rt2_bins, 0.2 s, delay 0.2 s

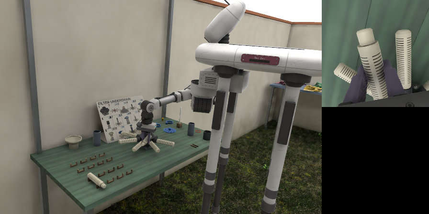R 573 -24 112, 0 0 -100, 98 20 1, 26. Base. Camera -104 1204 744, 42 -87 -28, -89 -45 6

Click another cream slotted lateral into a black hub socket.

0 123 83 127 127 128 90 218 128 128 128
